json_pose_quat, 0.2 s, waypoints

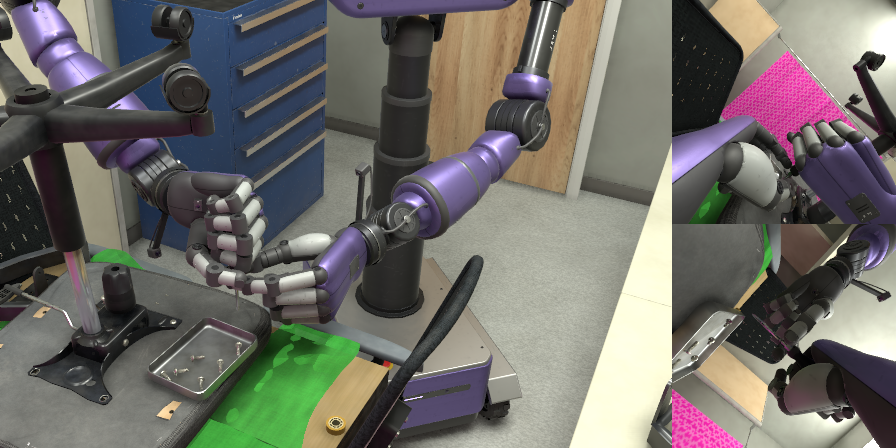R 684 -589 942, 95 -28 10, 28 96 -3, 0, tips 61 113 179, 35 73 111, 10 70 112, -17 66 102, -39 65 96. L 587 -536 851, -17 -98 -7, -98 17 0, 6, tips 26 -62 217, 36 -113 219, 4 -76 129, -18 -70 115, -37 -68 104. Camera 1647 -705 1605, -81 26 -52, 29 96 2
{"right": {"position": [0.684, -0.589, 0.942], "rotation": [0.734, 0.085, 0.664, -0.117], "gripper": 0.000, "thumb": [0.061, 0.113, 0.179], "index": [0.035, 0.073, 0.111], "middle": [0.010, 0.070, 0.112], "ring": [-0.017, 0.066, 0.102], "little": [-0.039, 0.065, 0.096]}, "left": {"position": [0.587, -0.536, 0.851], "rotation": [0.522, 0.471, -0.561, 0.437], "gripper": 0.006, "thumb": [0.026, -0.062, 0.217], "index": [0.036, -0.113, 0.219], "middle": [0.004, -0.076, 0.129], "ring": [-0.018, -0.070, 0.115], "little": [-0.037, -0.068, 0.104]}}

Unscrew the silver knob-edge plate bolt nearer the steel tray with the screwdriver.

{"right": {"position": [0.684, -0.589, 0.943], "rotation": [0.733, 0.085, 0.665, -0.117], "thumb": [0.061, 0.115, 0.178], "little": [-0.038, 0.066, 0.095]}, "left": {"gripper": 0.005, "thumb": [0.026, -0.065, 0.218], "index": [0.034, -0.114, 0.219], "middle": [0.003, -0.076, 0.130], "ring": [-0.018, -0.070, 0.116]}}
